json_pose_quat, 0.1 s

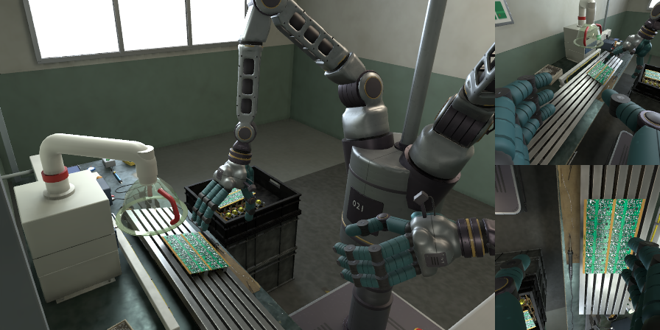R 551 -329 924, 26 0 -97, 97 1 26, 198, tips 0 -114 232, 37 112 235, 0 112 234, -37 112 235. L 529 252 1164, 55 -76 -34, -81 -58 0, 99, tips 0 65 232, 37 -62 234, 0 -63 234, -37 -62 234. Camera 1162 730 1749, -50 -75 -44, -83 55 1
{"right": {"position": [0.551, -0.329, 0.924], "rotation": [0.094, 0.699, 0.703, 0.093], "gripper": 0.198, "thumb": [0.000, -0.114, 0.232], "index": [0.037, 0.112, 0.235], "middle": [0.000, 0.112, 0.234], "ring": [-0.037, 0.112, 0.235]}, "left": {"position": [0.529, 0.252, 1.164], "rotation": [0.262, 0.730, -0.373, 0.509], "gripper": 0.099, "thumb": [0.000, 0.065, 0.232], "index": [0.037, -0.062, 0.234], "middle": [0.000, -0.063, 0.234], "ring": [-0.037, -0.062, 0.234]}}

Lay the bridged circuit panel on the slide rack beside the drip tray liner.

{"done": true}
